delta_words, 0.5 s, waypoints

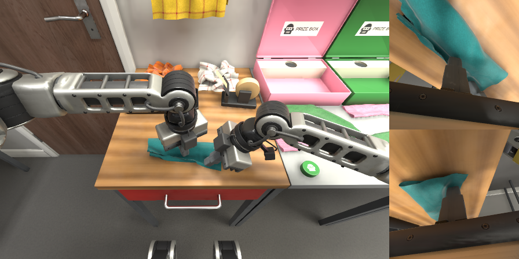R 41 431 224, -53 85 0, 6 4 -100, 0. L -28 414 248, 1 100 1, 88 -1 47, 0. Base. Head 0 52. Camera 1248, 0 79 62, 100 0 0

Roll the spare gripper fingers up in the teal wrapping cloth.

R down 3 tipaway 0 L right 4 down 5 near 1 tipaway 0 open 1
